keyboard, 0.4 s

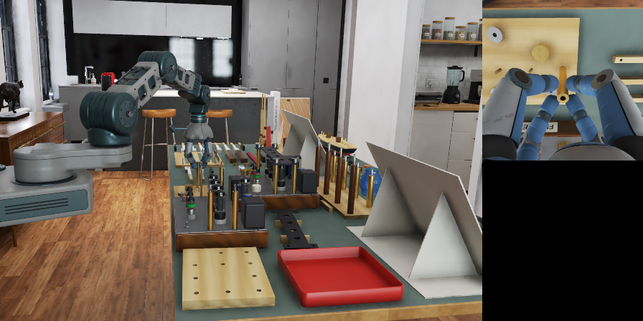R -154 365 1633, 0 100 0, 58 0 81, 20, tips 0 -20 157, 19 0 158, 0 19 157, -20 0 157. Base. Camera 470, 0 21 98, 100 -2 0

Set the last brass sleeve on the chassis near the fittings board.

> x20 thumb 0 5 0 index -7 0 -1 middle 0 -6 -1 ring 6 0 -1
